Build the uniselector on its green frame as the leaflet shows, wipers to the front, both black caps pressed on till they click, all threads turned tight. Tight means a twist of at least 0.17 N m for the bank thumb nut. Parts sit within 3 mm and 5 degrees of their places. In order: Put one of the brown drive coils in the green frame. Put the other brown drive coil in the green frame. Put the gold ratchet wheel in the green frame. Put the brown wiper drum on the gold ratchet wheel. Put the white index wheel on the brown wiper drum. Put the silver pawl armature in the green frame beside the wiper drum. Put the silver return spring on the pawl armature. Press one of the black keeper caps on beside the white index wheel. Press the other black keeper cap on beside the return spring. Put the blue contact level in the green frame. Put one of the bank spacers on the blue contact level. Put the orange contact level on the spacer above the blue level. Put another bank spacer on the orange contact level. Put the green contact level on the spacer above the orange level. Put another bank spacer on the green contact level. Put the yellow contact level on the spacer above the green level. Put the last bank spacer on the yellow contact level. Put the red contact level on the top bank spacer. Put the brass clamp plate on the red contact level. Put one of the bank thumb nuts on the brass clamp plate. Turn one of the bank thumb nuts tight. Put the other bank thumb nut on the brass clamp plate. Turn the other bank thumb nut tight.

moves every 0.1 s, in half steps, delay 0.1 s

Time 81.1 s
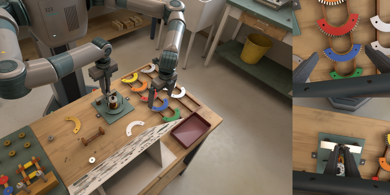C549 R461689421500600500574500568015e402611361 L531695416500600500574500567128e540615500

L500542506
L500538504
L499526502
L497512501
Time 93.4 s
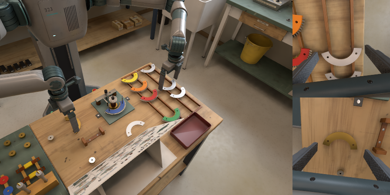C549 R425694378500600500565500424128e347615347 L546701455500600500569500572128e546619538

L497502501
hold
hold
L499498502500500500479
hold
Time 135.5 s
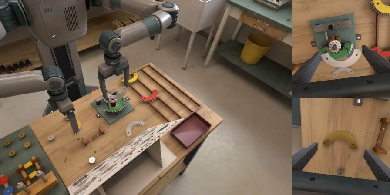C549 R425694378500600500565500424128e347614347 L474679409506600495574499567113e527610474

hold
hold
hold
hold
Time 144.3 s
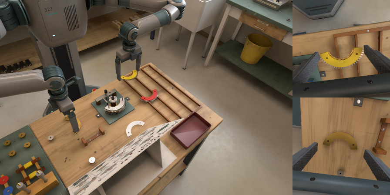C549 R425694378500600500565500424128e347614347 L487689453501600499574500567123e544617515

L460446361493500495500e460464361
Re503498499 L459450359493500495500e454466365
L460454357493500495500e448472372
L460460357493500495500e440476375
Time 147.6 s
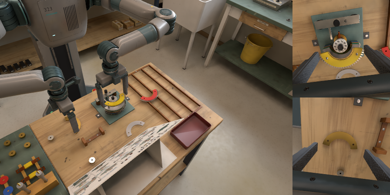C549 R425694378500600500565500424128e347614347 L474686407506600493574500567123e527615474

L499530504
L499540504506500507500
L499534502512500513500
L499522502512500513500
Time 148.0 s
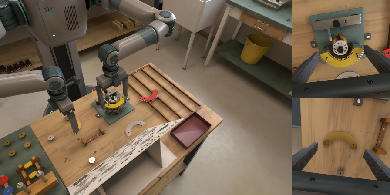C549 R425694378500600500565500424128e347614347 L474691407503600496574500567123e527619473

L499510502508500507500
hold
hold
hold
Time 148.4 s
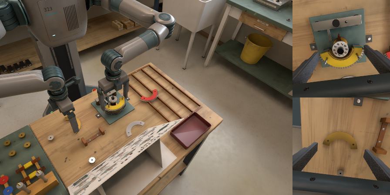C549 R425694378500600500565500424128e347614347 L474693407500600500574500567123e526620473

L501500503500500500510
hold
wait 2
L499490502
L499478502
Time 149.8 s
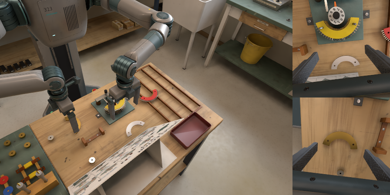C549 R425694378500600500565500424128e347614347 L492688387499600501571500570128e521617466

L563528434498496499500
L541528460
L522522481
L509514493
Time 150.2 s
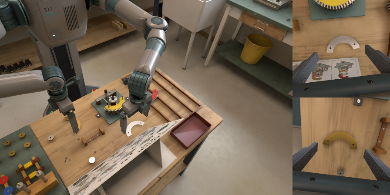C549 R425694378500600500565500424128e347614347 L502693377499600501569500572128e516620460

hold
hold
hold
L500510504
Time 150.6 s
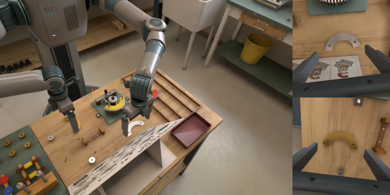C549 R425694378500600500565500424128e347614347 L503694376500600500569500572128e516621460

L502522507
L503540510500498500500
L503548510
L502546507
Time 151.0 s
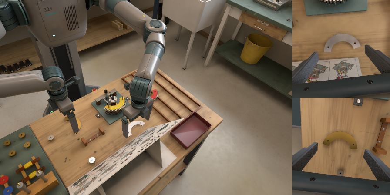C549 R425694378500600500565500424128e347614347 L503700377500600500569500572128e516624461

L500534504
L501518503
L499508502498500499500
hold
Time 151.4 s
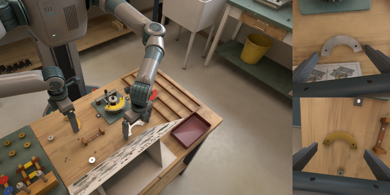C549 R425694378500600500565500424128e347614347 L503705377500600500569500573128e516626461

hold
L500498504
hold
hold
L499496502500500500479
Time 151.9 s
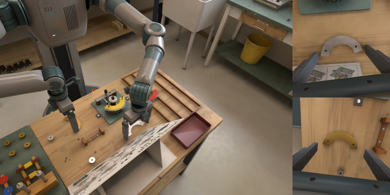C549 R425694378500600500565500424128e347614347 L503705377500600500569500573128e516626461

hold
hold
hold
L500490504500500500494
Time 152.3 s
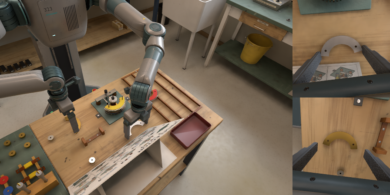C549 R425694378500600500565500424128e347614347 L503705377500600500569500573113e516626461

L500474504
L500452504500496500500
L499428504500492500500
L491418512500470500500
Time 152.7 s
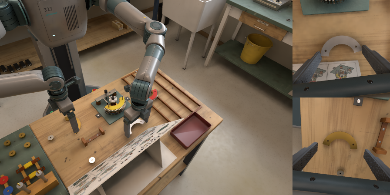C549 R425694378500600500565500424128e347614347 L503699377500600500567500574113e517623461

L481420523501436503500
L470432534501404503500
L464444540500386504500
L460454543500380504500
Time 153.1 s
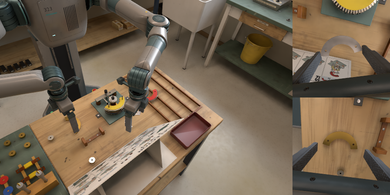C549 R425694378500600500565500424128e347614347 L499687381499600500528501596113e520617464

L458464544500378504500
L460470543500378504500e521484523
L459474542500378506500e518484522
L461476541498376506500
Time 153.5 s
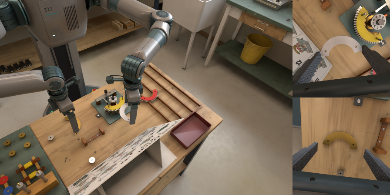C549 R425695378500600500565500424128e347614347 L492681388498600498459501591113e524614469

L460478543498376506500
L462480544499376504500
L462480544497378503500
L461480541497380501500
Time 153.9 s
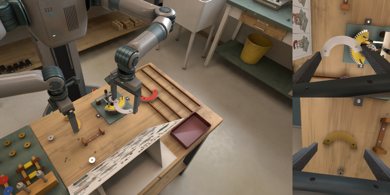C549 R425694378500600500565500424128e347614347 L486678394498600495409501542113e527611473

L460482543497382501500
L457486546497382501500
L458494550497384501500
L458506548497390501500
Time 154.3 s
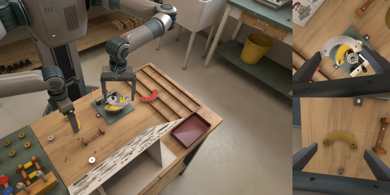C549 R425694378500600500565500424128e347614347 L479676401502600493403500475113e528609475

L464518544498404499500
L474528531498430499500
L485528518498458499500
L494520511500480500500
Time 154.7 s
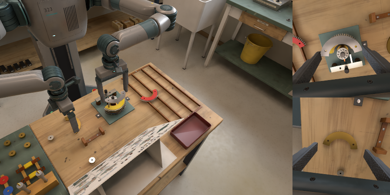C549 R425694378500600500565500424128e347614347 L474680407506600493424500435113e527611474

hold
hold
L499498502
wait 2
L499500502
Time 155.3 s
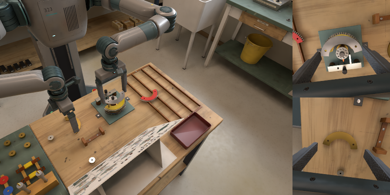C549 R425694378500600500565500424128e347614347 L474681407506600494426500433113e527612474

L499504502
L499510504
L499512504
L499512504
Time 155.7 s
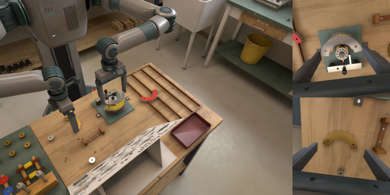C549 R425694378500600500565500424128e347614347 L473683407506600494426500433113e527613473

L499512502
L499512504
L499512504
L499510504
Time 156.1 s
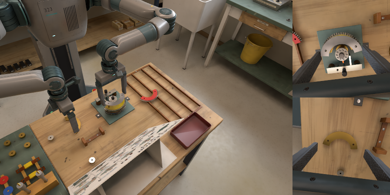C549 R425694378500600500565500424128e347614347 L473685407506600494426500433113e527614473

hold
hold
hold
L499512502
L499524504499500502500
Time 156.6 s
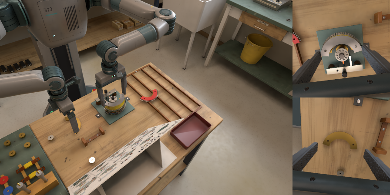C549 R425694378500600500565500424128e347614347 L473686407506600494426500433113e527615473

L499530502506500507500
L499524502512500513500
L499516502
L499506502506500507500
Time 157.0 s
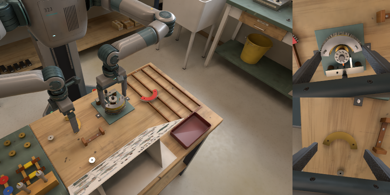C549 R425694378500600500565500424128e347614347 L473691407502600498426500433113e527619473

L499500502
hold
hold
L499500502500500500510
hold
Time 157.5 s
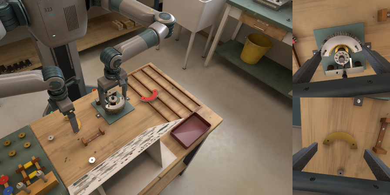C549 R425694378500600500565500424128e347614347 L473691407500600500426500433113e527619473

hold
hold
L501490503
L501474503
L508444507500500500505
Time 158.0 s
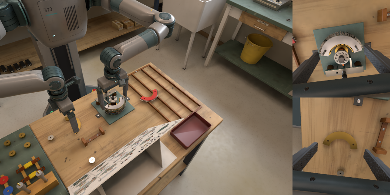C549 R425694378500600500565500424128e347614347 L473690407500600500426500433123e527618473

L518408513e513442518
L549400529
L585416551
L621456571
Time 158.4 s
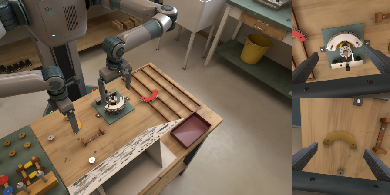C549 R425694378500600500565500424128e347614347 L480676411501600500426500433128e531609479

L641494580
L644528582
L641552580
L623572572
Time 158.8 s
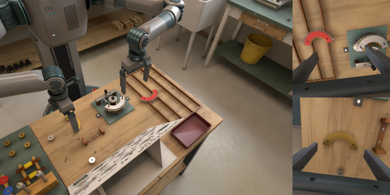C549 R425694378500600500565500424128e347614347 L503678424500600500426500433128e541612501

L597586555
L563584538
L533570521e504534523
L514544509e500518504
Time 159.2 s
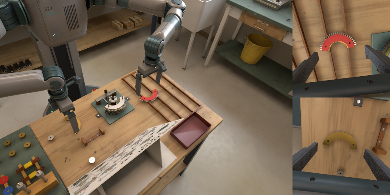C549 R425694378500600500565500424128e347614347 L517691432500600500426500433128e544619512

L503522503
hold
hold
hold
hold
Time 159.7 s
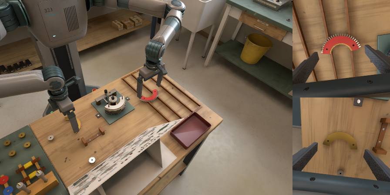C549 R425694378500600500565500424128e347615347 L517694432500600500426500433128e544620512

hold
L497498501
L496498500
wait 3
L500516504
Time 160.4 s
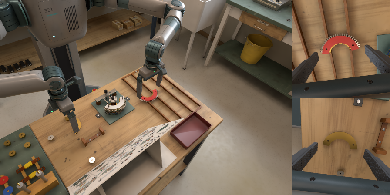C549 R425694378500600500565500424128e347615347 L517694432500600500426500433128e544620512

L502532507
L502542507
L500538504
L501526503
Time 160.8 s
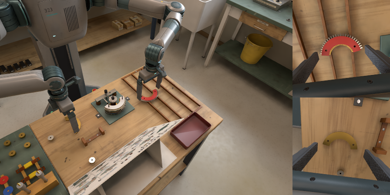C549 R425694378500600500565500424128e347615347 L517700432500600500426500433128e544623513

hold
hold
hold
hold
L497498501500500500489
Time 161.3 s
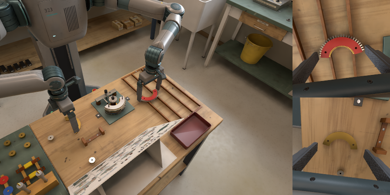C549 R425694378500600500565500424128e347615347 L517702432500600500426500433128e543624513

hold
hold
L499498502
L499490502500500500493
L499476502500500500504
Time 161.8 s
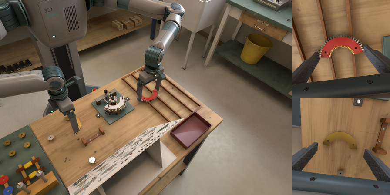C549 R425694378500600500565500424128e347615347 L517702432500600500426500433123e543624513

L494446500
L487412495498500499500
L463392480
L427392460497500497500e488444440
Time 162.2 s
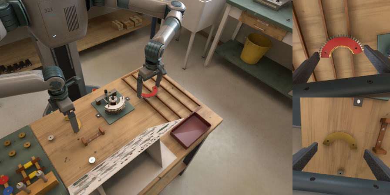C549 R425694378500600500565500424128e347615347 L516690431500600499426500433123e544618512

L395410439495500496500e475450407
L374432427496500494500e462458385
L363452421495500496500e453470375
L359468421495500496500
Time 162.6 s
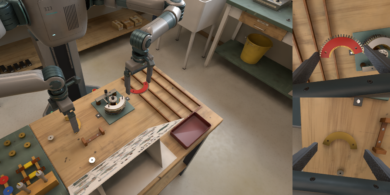C549 R425695378500600500565500424128e347615347 L497678420503600497426500433123e538611494

L368484425493500495500
L383508435
L413526453494500498500
L448534472
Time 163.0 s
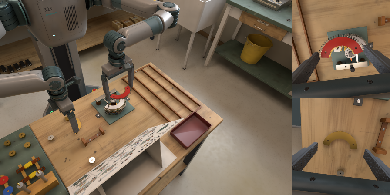C549 R425694378500600500565500424128e347614347 L477677408506600495426501433123e528610476

L476530489
hold
hold
hold
